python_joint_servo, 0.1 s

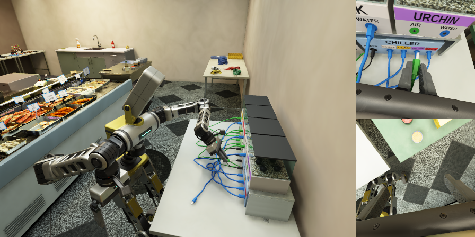R joints 165 70 -138 88 -70 115 -168, 351 -460 361, 0 0 -100, 0 -100 0, 110. L joints 101 41 -98 115 -127 80 85, 529 150 208, 69 7 -72, 11 -99 0, 14. Torso joints 379. Base. Camera 760 -751 911, -45 77 -45, 87 50 -2
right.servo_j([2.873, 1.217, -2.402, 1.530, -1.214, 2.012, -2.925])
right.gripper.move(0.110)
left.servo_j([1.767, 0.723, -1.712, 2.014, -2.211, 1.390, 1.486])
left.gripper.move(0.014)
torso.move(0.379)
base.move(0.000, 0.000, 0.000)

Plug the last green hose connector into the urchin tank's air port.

right.servo_j([2.873, 1.215, -2.401, 1.527, -1.212, 2.013, -2.926])
left.servo_j([1.746, 0.626, -1.733, 1.859, -2.198, 1.430, 1.566])
left.gripper.move(0.000)
torso.move(0.378)
